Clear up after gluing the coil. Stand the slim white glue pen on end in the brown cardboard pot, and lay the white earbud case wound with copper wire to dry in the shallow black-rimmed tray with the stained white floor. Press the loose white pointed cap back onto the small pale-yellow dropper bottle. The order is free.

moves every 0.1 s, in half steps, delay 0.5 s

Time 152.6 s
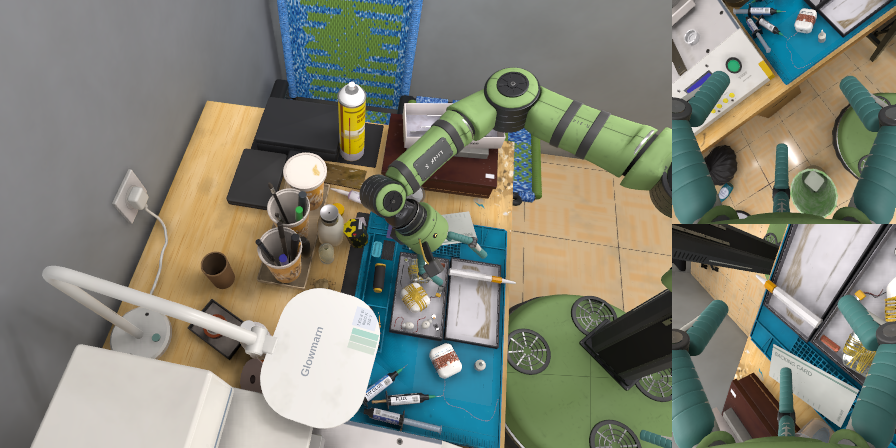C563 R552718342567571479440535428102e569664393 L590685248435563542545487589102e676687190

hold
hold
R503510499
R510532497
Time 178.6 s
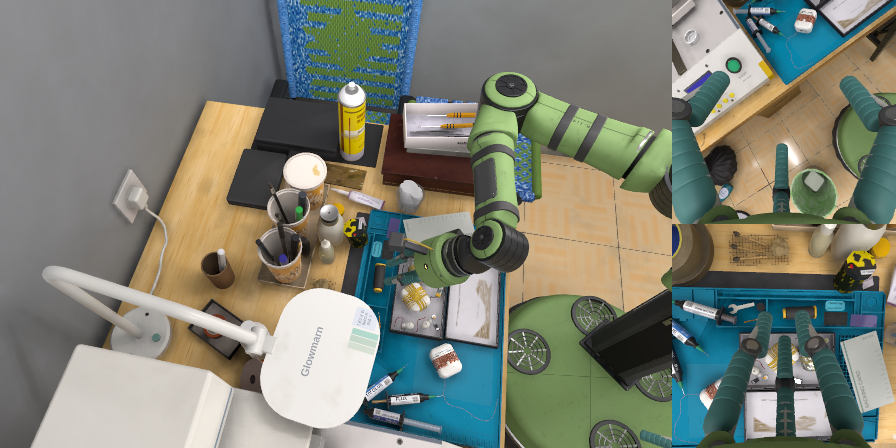C563 R522707327443581510475471592026e567663391 L590685248435563542545487588102e676687190

R550532406457514490500
R543530412461512491500
R534526430468508494500
R523518447476506495500
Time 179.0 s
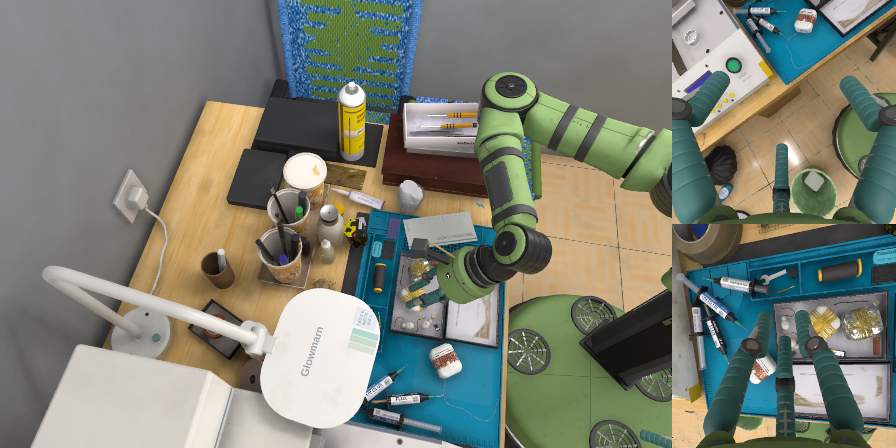C563 R530710318444583495481494598026e567665390 L591685248435563542545487589102e676687190

R514510469
R506506485492502499500
R501502496
hold
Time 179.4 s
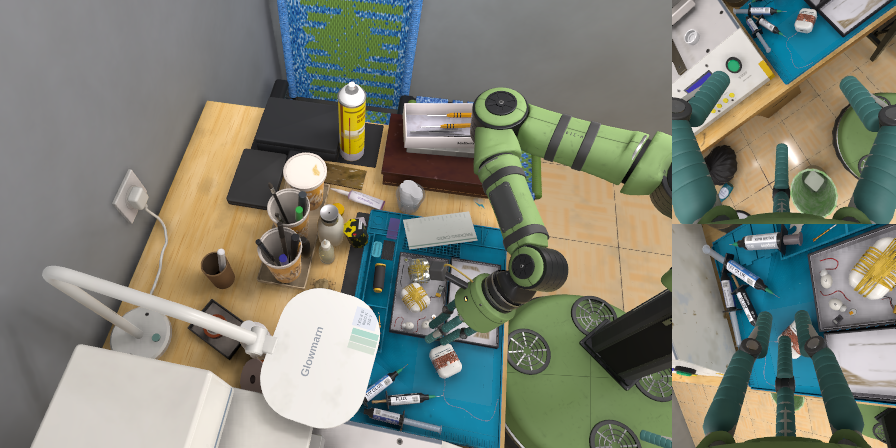C563 R538715302448583479490519598026e564668384 L590685248435563542545487589102e676687190

hold
R500504500500500500540
R498510499502500501540
R494528498502500501540
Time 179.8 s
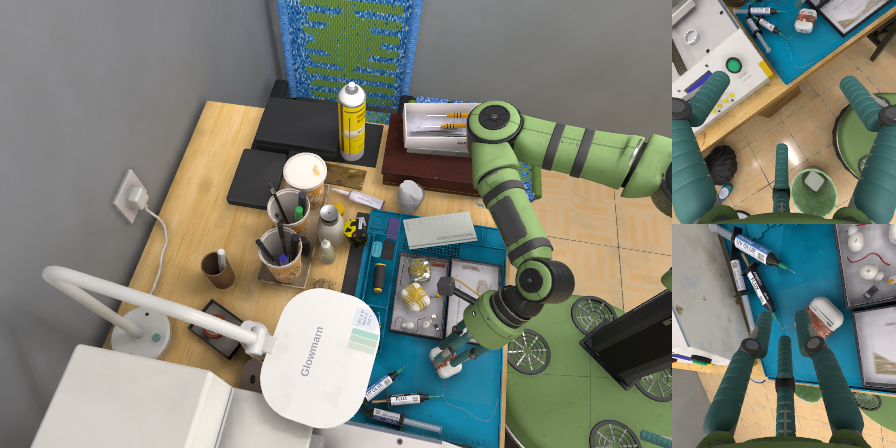C563 R541718295449581471493529595026e562672381 L590685248435563542545487589102e676687190

R490546494500498500525
R488556493
R488556493
R491550494
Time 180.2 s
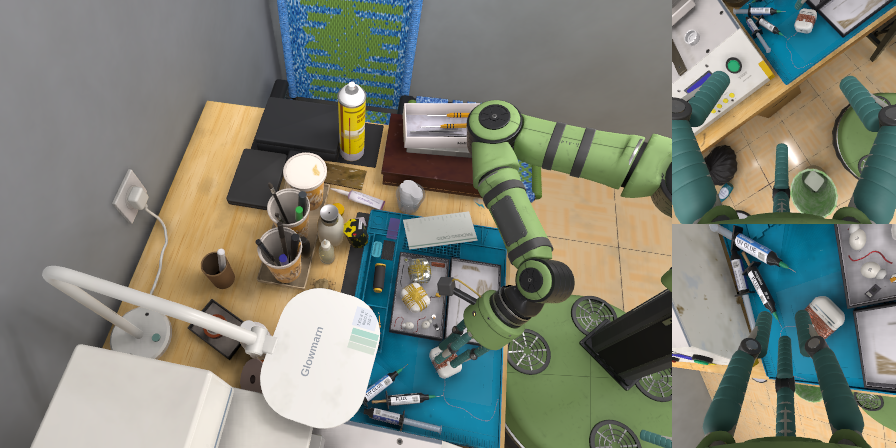C563 R541718296449581471493530595031e562672382 L590685248435563542545487589102e676687190

R495542496
R496528499
hold
R500504500
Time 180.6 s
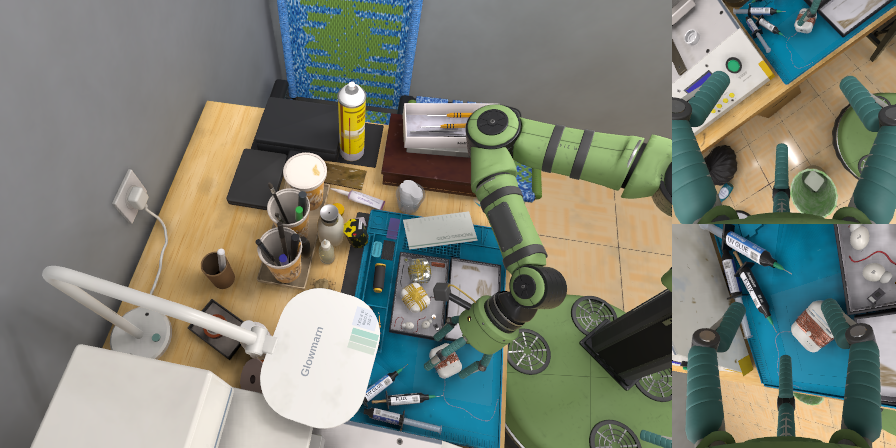C563 R540725295449581471492529595077e563675381 L590685248435563542545487589102e676687190

hold
hold
hold
R500498500500500500460
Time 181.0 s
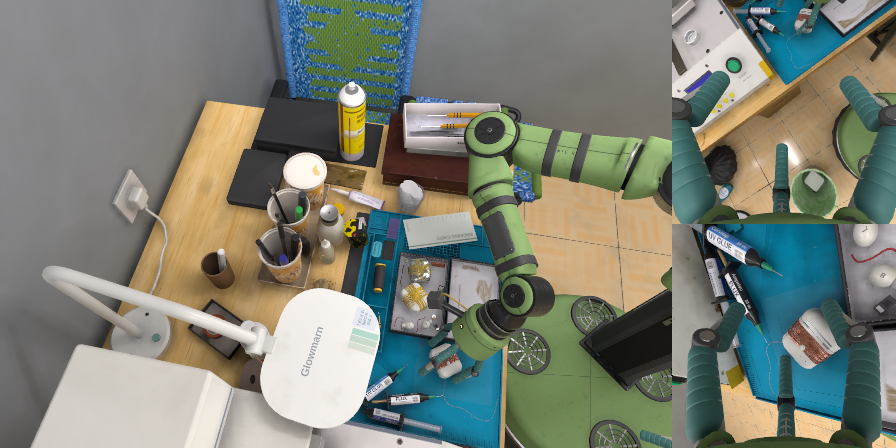C563 R539731294449581471492530595077e563677380 L590685248435563542545487589102e676687190

R500498500500500500460
R500498500500500500460
R500498500500500500490
R500498500500500500490
R500494500500500500490
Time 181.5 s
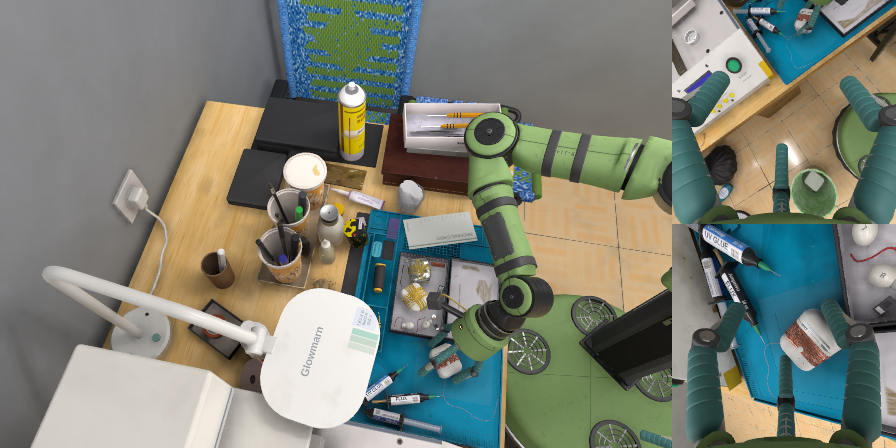C563 R539732294449581471492530595076e563677380 L590685248435563542545487589102e676687190

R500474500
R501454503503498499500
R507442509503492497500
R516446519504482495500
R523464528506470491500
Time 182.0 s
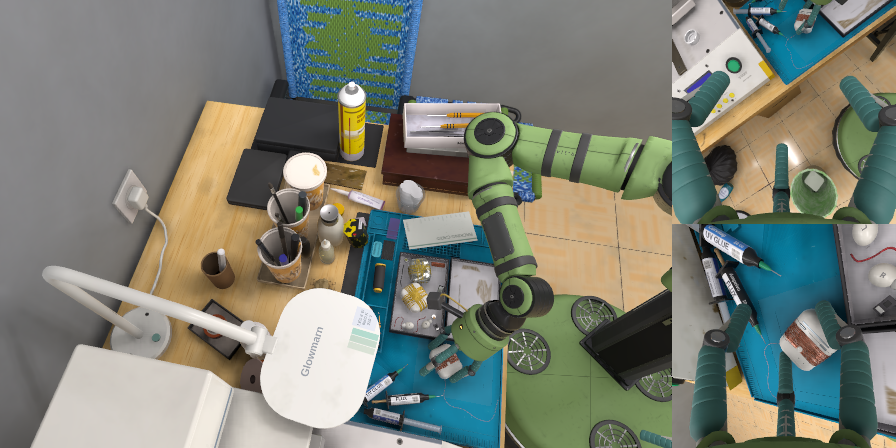C563 R539731294449581471492530595067e563677380 L590685248435563542545487589102e676687190

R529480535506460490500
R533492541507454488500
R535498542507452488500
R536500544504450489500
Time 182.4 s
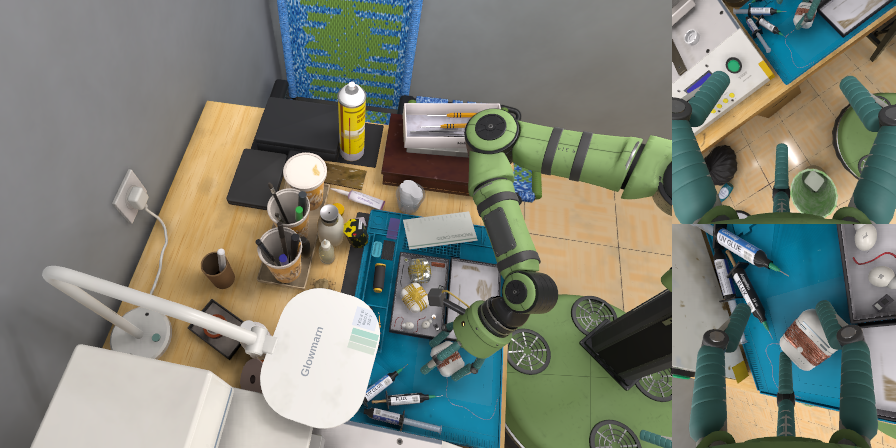C563 R539725295450582471490529595068e563673382 L590685248435563542545487589102e676687190

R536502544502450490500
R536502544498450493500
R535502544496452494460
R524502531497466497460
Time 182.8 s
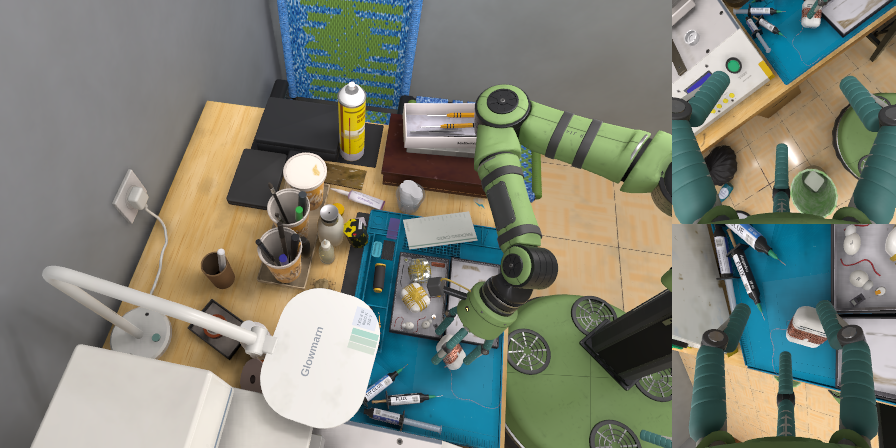C563 R543721300460585465474526593068e567668389 L590685248435563542545487588102e676687190

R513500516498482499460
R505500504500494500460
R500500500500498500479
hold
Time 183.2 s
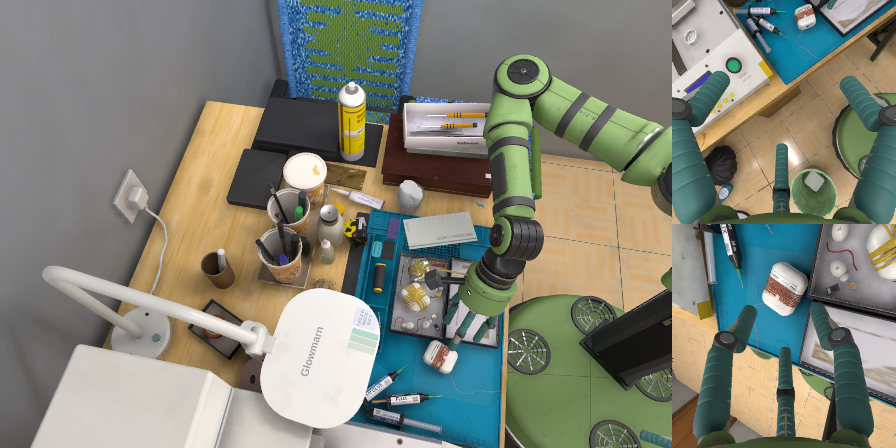C563 R549721307476587457451527583057e575661399 L590685248435563542545487588102e676687190

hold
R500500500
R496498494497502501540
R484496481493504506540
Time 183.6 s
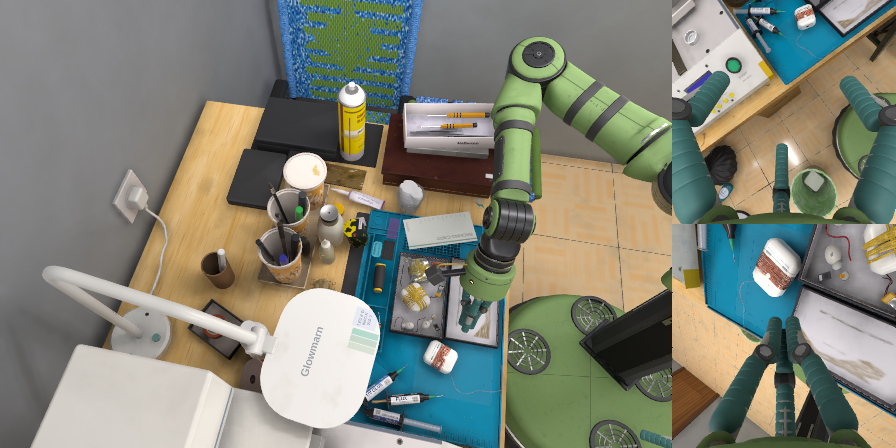C563 R553721311484587453439529574002e580657404 L590685248435563542545487589102e676687190

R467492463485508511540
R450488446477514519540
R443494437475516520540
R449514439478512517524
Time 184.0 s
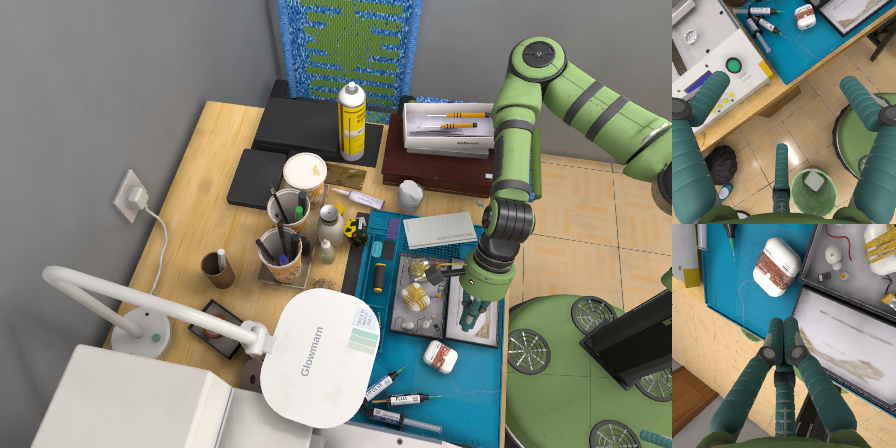C563 R552721311484587453439529574002e580657404 L590685248435563542545487589102e676687190

R459538450484508513500
R474554466
R486556480
R494550489
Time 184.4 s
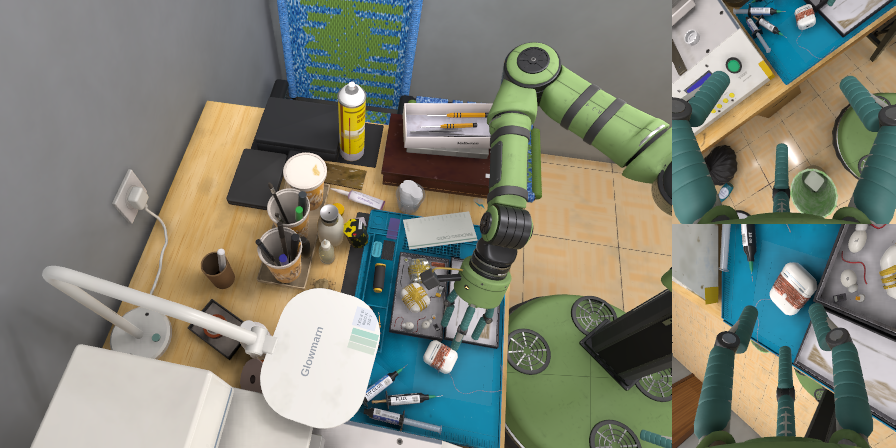C563 R547720305476581447441531575058e578659402 L591685248435563542545487589102e676687190

R496538494
R497524497
hold
hold
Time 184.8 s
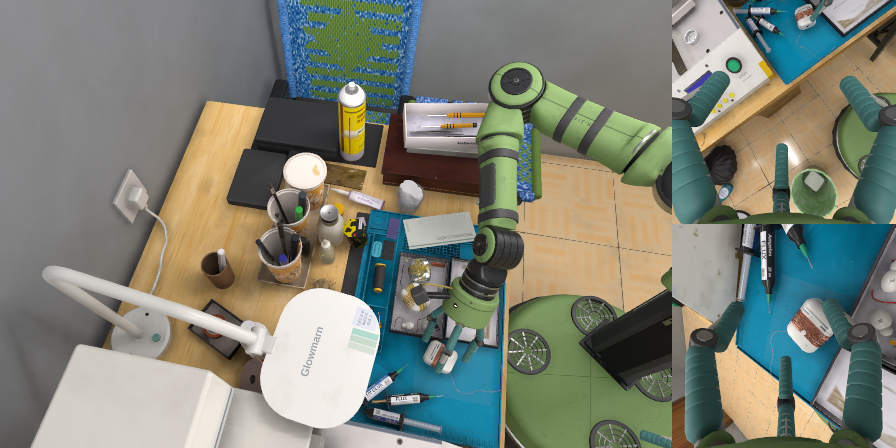C563 R541726297468575442442533575079e573665397 L590685248435563542545487589102e676687190

hold
R500498500500500500460
R500498500500500500460
R500498500500500500460
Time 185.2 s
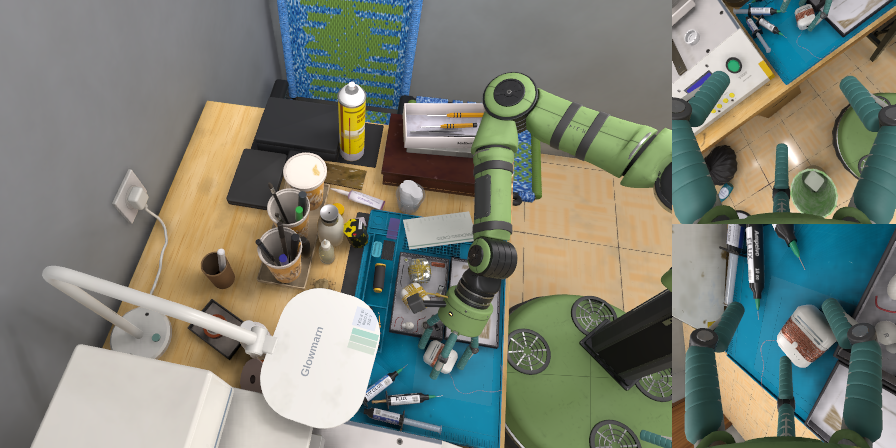C563 R540732296467574441442533575079e571668395 L590685248435563542545487589102e676687190

R500498500500500500490
R500498500500500500490
R500494500500500500490
R500476500
R502456501
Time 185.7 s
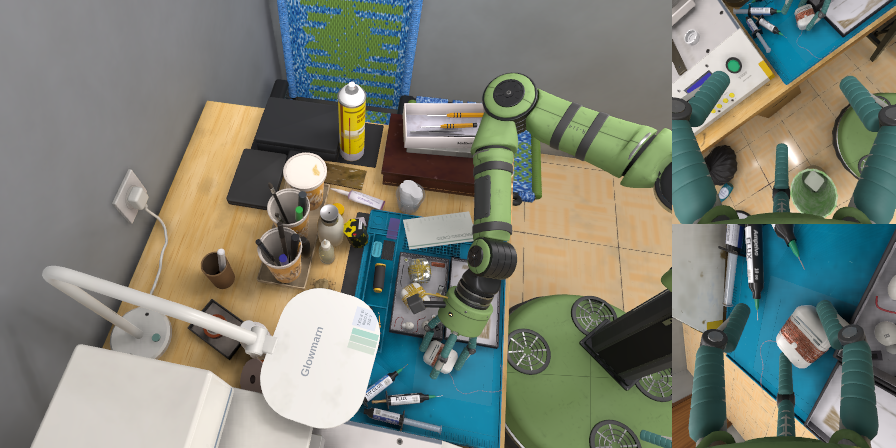C563 R540732296467574442442533575067e571669395 L590685248435563542545487589102e676687190

R508444507500496500500
R515444517503490499500
R526460532503478499500
R536478546505466498500
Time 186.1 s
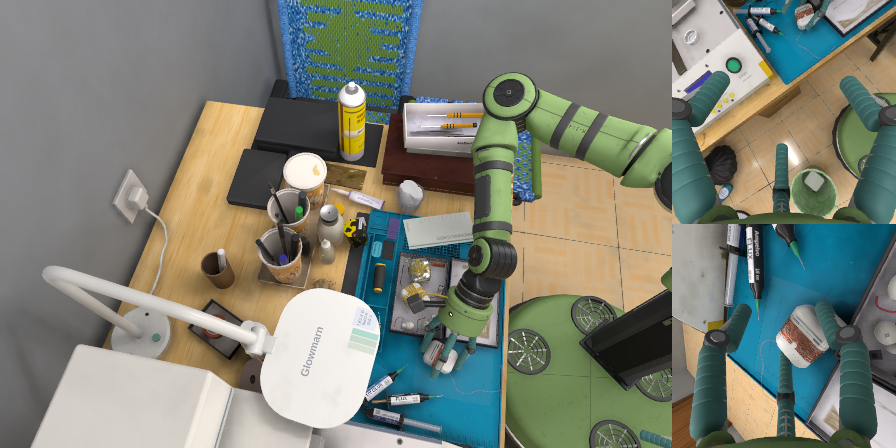C563 R540731296467574442442533575066e571668395 L590685248435563542545487589102e676687190

R544494558503458497500
R550500565503454499500
R552500565501452498500
R552500565500452500500
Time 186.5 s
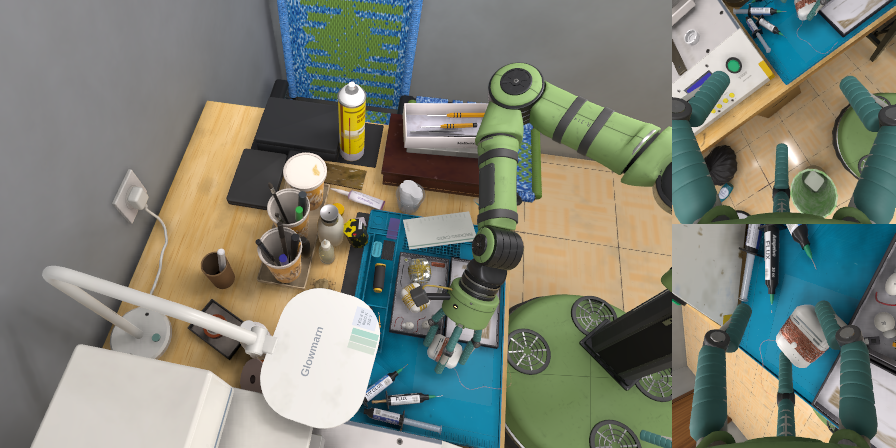C563 R541723297469575441440533573066e573665397 L590685248435563542545487589102e676687190

R552500565498450499500e549470530
R552502565496452499500
R548502558496454500500
R541508548494460500500
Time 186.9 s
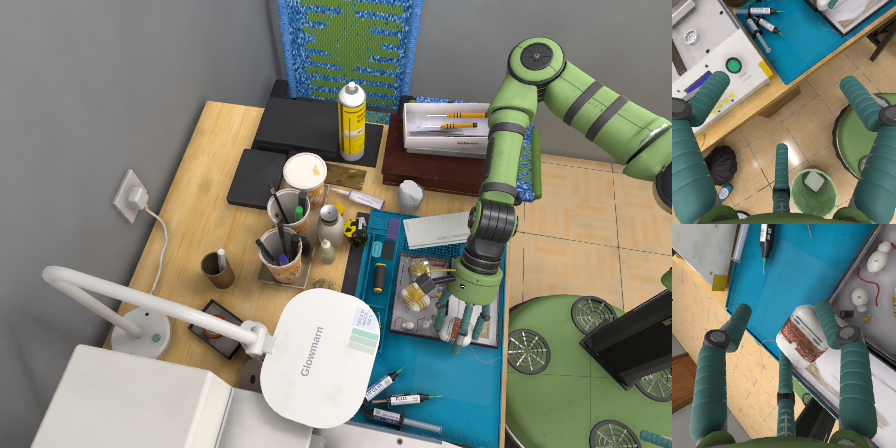C563 R549721308486576437424532556066e582656405 L590685248435563542545487588102e676687190

R530518533496470500500
R517528522
R510526513
R504516506
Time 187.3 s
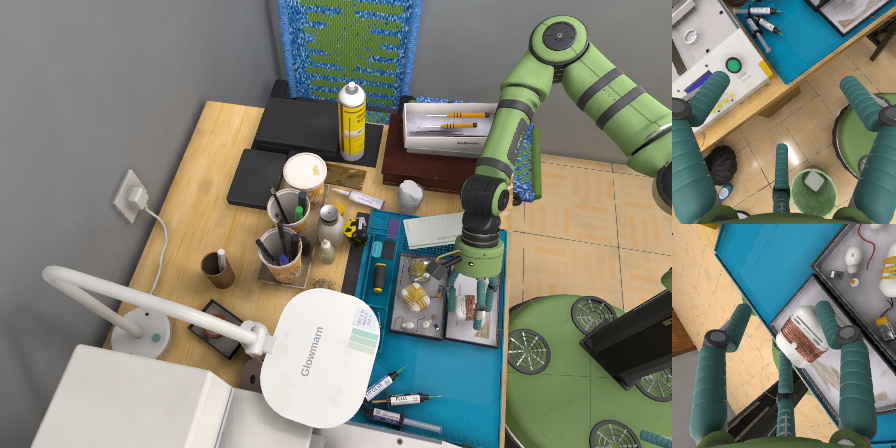C563 R556722317501576435413533536066e588652409 L590685248435563542545487588102e676687190

hold
hold
hold
R501510498
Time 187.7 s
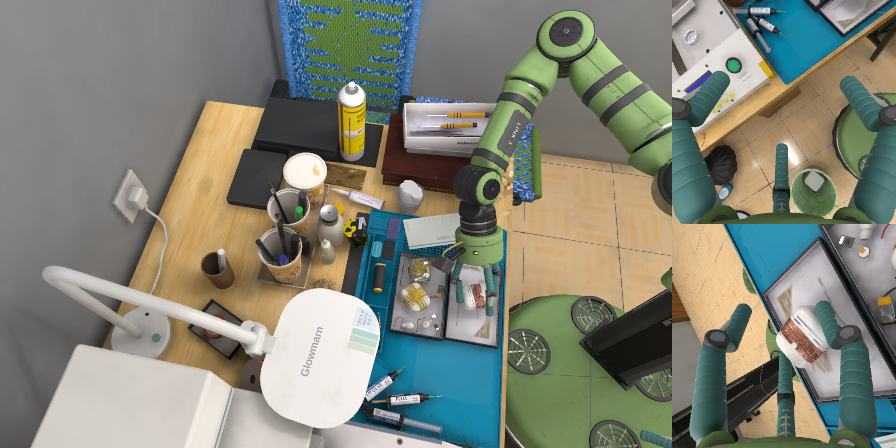C563 R561724323512574434408534521066e592651411 L590685248435563542545487589102e676687190

R501522498
R502530501
R502530501
R502522501
hold
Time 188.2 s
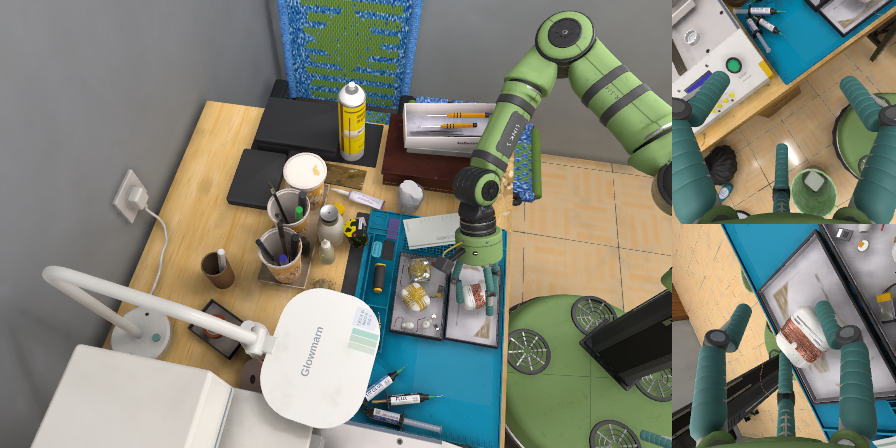C563 R562726323512574434408533521066e591651411 L590685248435563542545487589102e676687190

hold
hold
hold
hold
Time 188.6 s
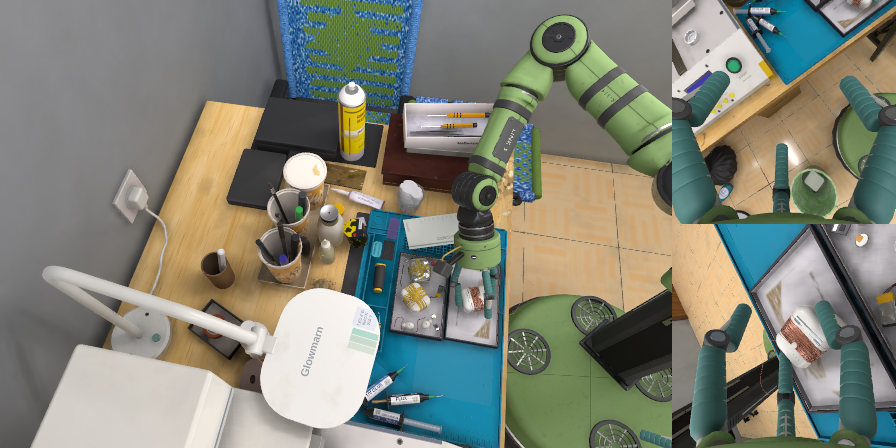C563 R562731323512574434408534521066e590652410 L590685248435563542545487589102e676687190

R500500500
hold
hold
hold
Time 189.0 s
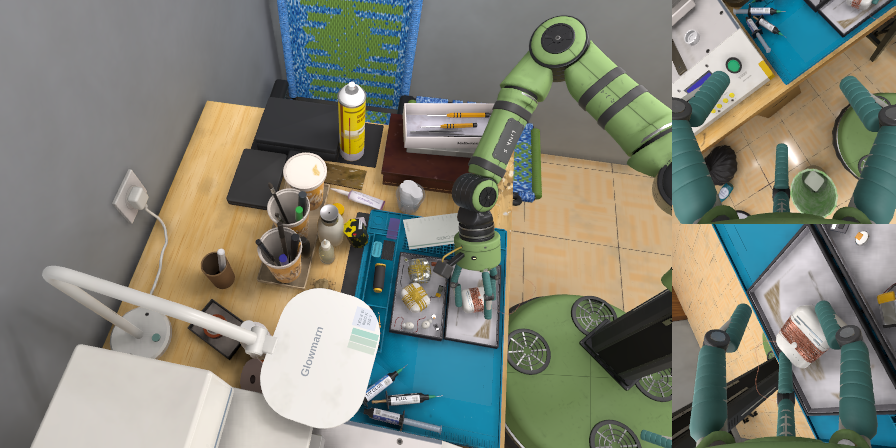C563 R562731323512574434408533521066e589652410 L591685248435563542545487589102e676687190

R500500500500500500510
R500500500500500500508
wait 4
R499484502
R498466506
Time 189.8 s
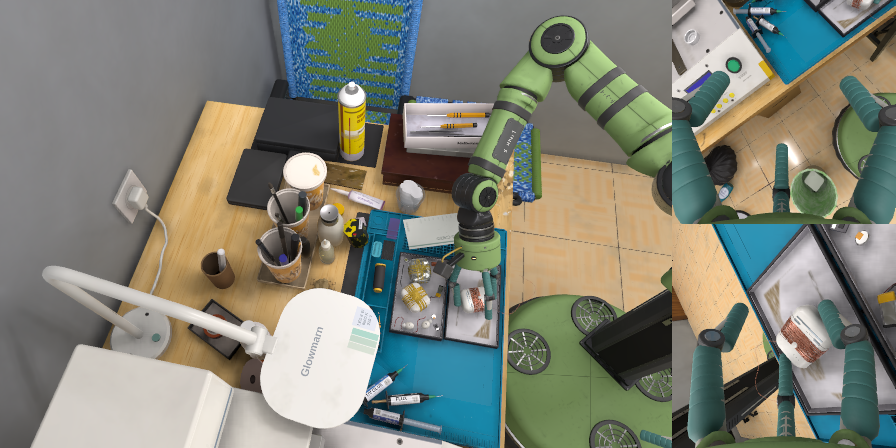C563 R562731323512574434408533521077e590652410 L591685248435563542545487589102e676687190

R496440509
R499424513
R498416516
R496418520
R496432520
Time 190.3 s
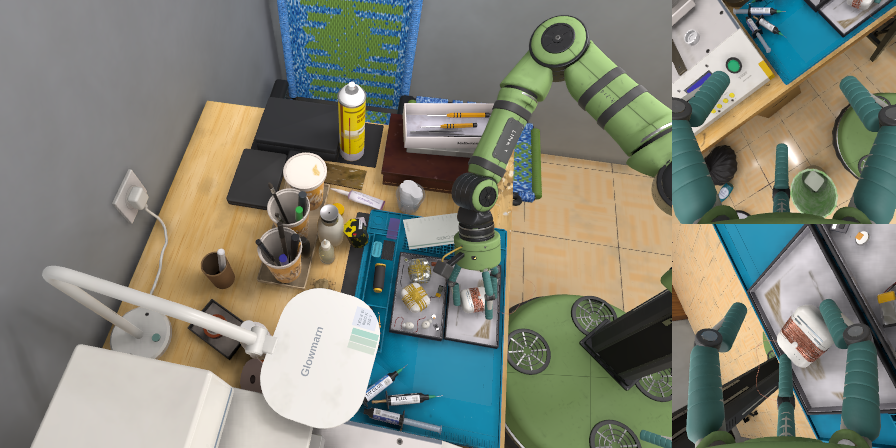C563 R562730323512574434408533521075e590652410 L590685248435563542545487589102e676687190

R498448516
R498470510
hold
hold
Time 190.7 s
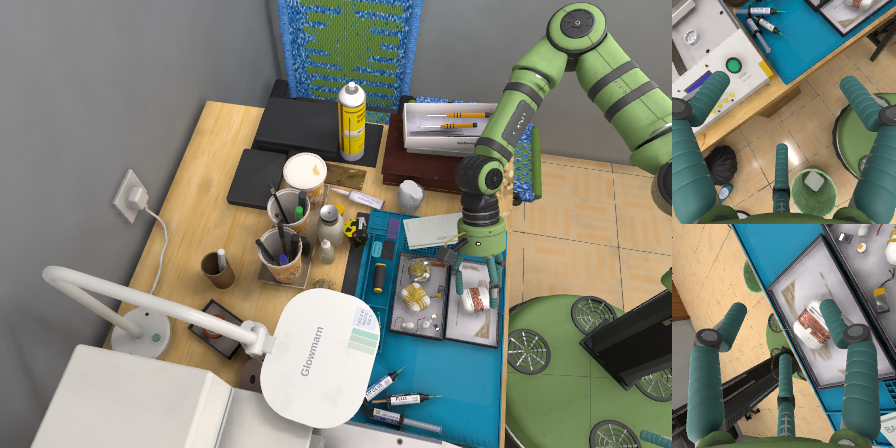C563 R561716326512575434408533521075e597647413 L591685248435563542545487589102e676687190

hold
hold
hold
hold
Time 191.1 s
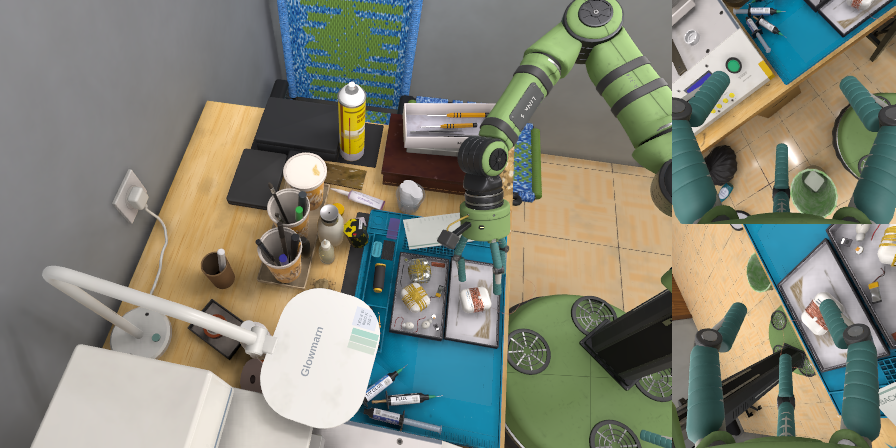C563 R561709328512574434408533521075e600645414 L591685248435563542545487589102e676687190

hold
hold
hold
hold
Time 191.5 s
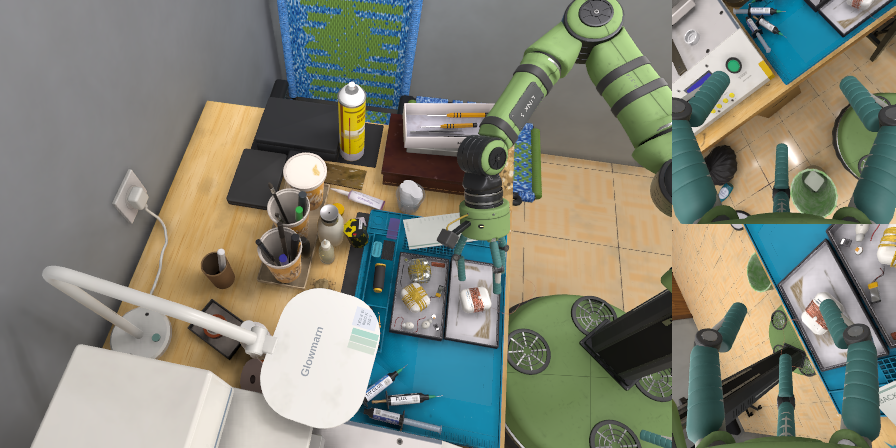C563 R561709328512574434408533521075e600645414 L590685248435563542545487589102e676687190

hold
hold
hold
hold
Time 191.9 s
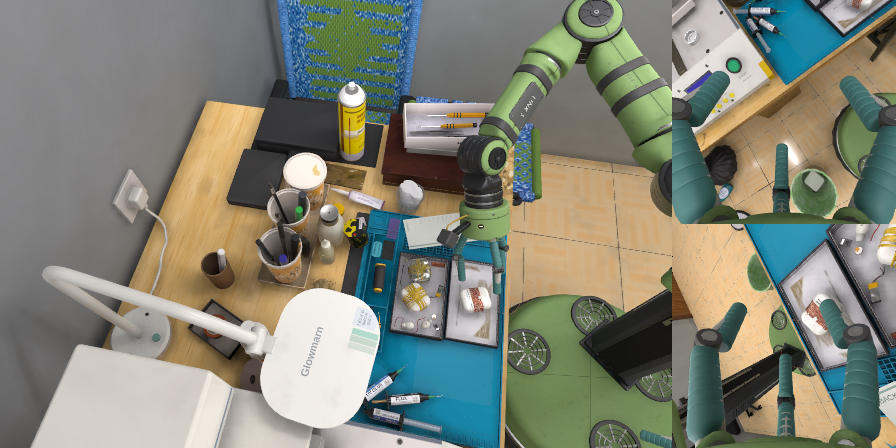C563 R561709328512574434408533521075e600645414 L590685248435563542545487589102e676687190

done
